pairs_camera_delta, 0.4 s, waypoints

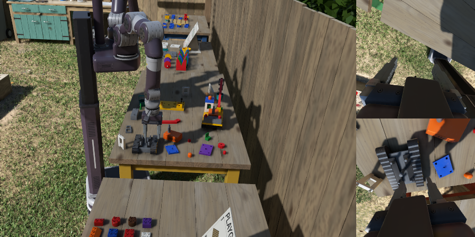R -127 82 1550, -5 89 46, 100 5 0, 54. L -314 -541 2331, -4 89 46, 26 45 -85, 94. Base. Camera 1677, 4 -89 -46

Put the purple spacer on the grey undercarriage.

R: position x=+5 y=-4 z=-2 rotation rx=+0.1 ry=+0.2 rz=+0.2 | L: position x=+0 y=+0 z=+0 | base forward=+0 left=+0 turn_left=+0.0
